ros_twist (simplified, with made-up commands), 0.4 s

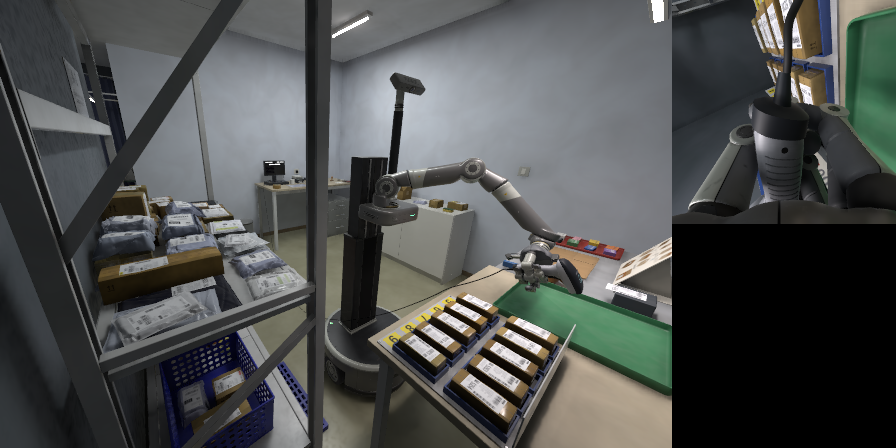R 728 21 999, 17 -92 -36, 33 39 -86, 0, tips 0 25 130, 30 -23 134, 0 22 179, -30 -37 134. Base. Camera 946 -974 1434, -77 56 -31, 58 82 3

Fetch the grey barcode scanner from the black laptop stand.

twist: {linear: {x: 0.076, y: 0.066, z: -0.089}, angular: {x: 0.28, y: 0.02, z: 0.12}}
gripper: {position: 0.000}
thumb: {thumb_x: 0.000, thumb_y: -0.003, thumb_z: -0.010}
index: {index_x: 0.000, index_y: 0.000, index_z: 0.000}
middle: {middle_x: 0.000, middle_y: 0.000, middle_z: 0.000}
ring: {ring_x: 0.000, ring_y: 0.000, ring_z: 0.000}
cmd_vel: {linear: {x: 0.000, y: 0.000}, angular: {z: 0.000}}
